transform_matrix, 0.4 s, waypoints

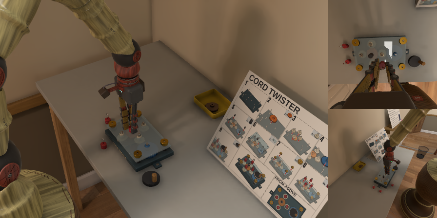R 465 220 105, 0 1 -100, 5 -100 -1, 19. Base. Camera 42 -740 1034, 38 67 -64, 87 -50 -1
matrix: 0.999 0.050 -0.001 0.465 0.050 -0.999 0.007 0.220 0.000 -0.007 -1.000 0.105; gripper: 0.019
base: 0.000 0.000 0.000

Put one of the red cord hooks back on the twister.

matrix: 0.999 0.051 0.005 0.490 0.051 -0.999 0.005 0.222 0.006 -0.005 -1.000 0.102; gripper: 0.000
